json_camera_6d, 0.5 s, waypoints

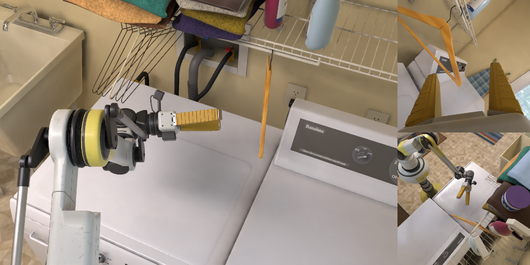R 60 -34 1168, 100 -6 -1, -2 -18 -98, 111. Camera 1133, -1 -66 -75
{"arm": {"position": [0.060, -0.034, 1.168], "rotation": [-0.054, -0.983, 0.178, -0.024, -0.177, -0.984], "gripper": 0.111}}

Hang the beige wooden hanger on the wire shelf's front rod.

{"arm": {"position": [0.058, -0.031, 1.165], "rotation": [-0.045, -0.983, 0.179, -0.018, -0.179, -0.984], "gripper": 0.111}}
